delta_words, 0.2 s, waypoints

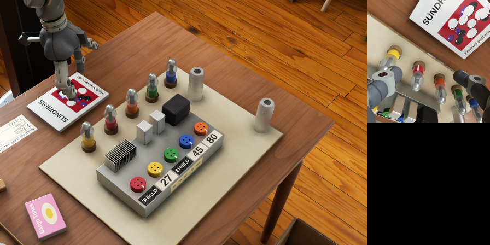R -221 958 967, 18 98 -2, 9 0 100, 77, tips 0 -52 176, 30 121 160, 0 48 178, -30 121 160. Camera 1131, 5 75 65, 100 -7 0

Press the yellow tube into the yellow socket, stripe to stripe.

R right 1 up 8 near 37 ccw 2 tipright 4 close 18t500511500i500504496m500488500r500504496
